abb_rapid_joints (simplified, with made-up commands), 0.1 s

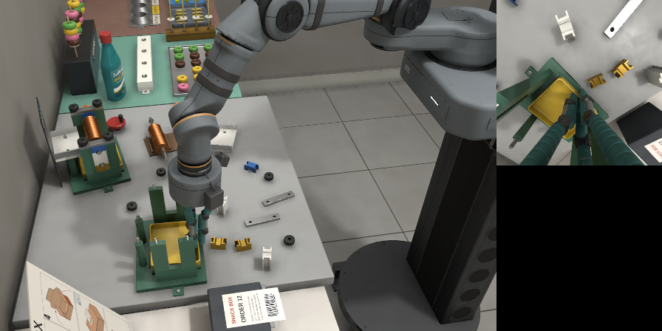R joints 8 -31 72 73 -11 36 -76, 645 147 31, 6 1 -100, -100 -1 -6, 6. Torso joints 804. Base. Camera 649 866 821, -12 -76 -64, -99 16 0
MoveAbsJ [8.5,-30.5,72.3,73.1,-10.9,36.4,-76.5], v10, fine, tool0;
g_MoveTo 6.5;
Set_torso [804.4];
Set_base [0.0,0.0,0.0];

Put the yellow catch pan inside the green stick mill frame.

MoveAbsJ [8.5,-30.6,71.9,73.4,-10.9,36.5,-76.5], v30, fine, tool0;
g_MoveTo 0.0;
